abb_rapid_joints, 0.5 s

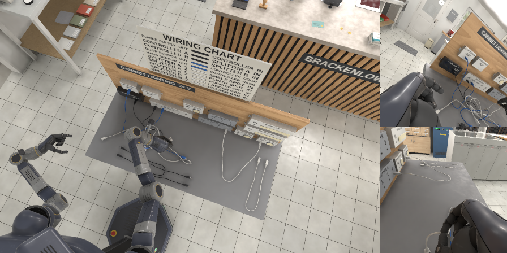R joints -21 61 -27 37 -21 -112 149, 620 -90 119, 46 -19 -87, -38 -92 0, 0, tips 18 38 106, 20 50 108, 7 45 63, -10 43 56, -22 42 51. L joints 76 28 -16 74 87 -101 -1, 413 415 170, 23 -94 -27, -97 -23 0, 50, tips 15 -3 124, 15 -91 127, 7 -44 74, -10 -40 66, -21 -39 60. Torso joints 669. Base. Camera 341 -312 1402, 30 10 -95, 33 -95 0
T_ROB_R: MoveAbsJ [-20.9,60.9,-27.2,37.3,-20.8,-111.8,148.8], vmax, fine, tool0;
T_ROB_R: g_MoveTo 0.0;
T_ROB_R: Set_thumb [18.1,38.2,106.3];
T_ROB_R: Set_index [19.5,50.0,107.5];
T_ROB_R: Set_middle [6.7,44.8,63.0];
T_ROB_R: Set_ring [-9.8,42.5,55.7];
T_ROB_R: Set_little [-22.0,42.0,50.7];
T_ROB_L: MoveAbsJ [75.7,28.3,-15.8,73.5,87.0,-100.6,-0.8], vmax, fine, tool0;
T_ROB_L: g_MoveTo 50.0;
T_ROB_L: Set_thumb [15.1,-2.6,123.7];
T_ROB_L: Set_index [15.3,-91.3,126.5];
T_ROB_L: Set_middle [6.6,-43.9,73.8];
T_ROB_L: Set_ring [-9.6,-40.3,65.9];
T_ROB_L: Set_little [-21.5,-38.8,59.5];
Set_torso [669.5];
Set_base [0.0,0.0,0.0];

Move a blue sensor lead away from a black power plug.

T_ROB_R: MoveAbsJ [-20.9,60.9,-27.2,37.4,-20.8,-111.8,148.8], vmax, fine, tool0;
T_ROB_R: Set_thumb [18.8,44.4,102.4];
T_ROB_R: Set_index [20.2,43.7,103.8];
T_ROB_R: Set_middle [6.7,44.1,63.5];
T_ROB_R: Set_ring [-9.9,42.7,55.5];
T_ROB_R: Set_little [-21.4,41.3,51.3];
T_ROB_L: MoveAbsJ [68.8,29.9,-22.7,79.4,78.3,-100.2,-6.5], vmax, fine, tool0;
T_ROB_L: g_MoveTo 22.4;
T_ROB_L: Set_thumb [17.3,-25.1,106.8];
T_ROB_L: Set_index [16.4,-74.1,107.9];
T_ROB_L: Set_middle [6.5,-43.9,73.9];
T_ROB_L: Set_ring [-10.4,-40.3,65.6];
T_ROB_L: Set_little [-21.5,-39.6,59.2];
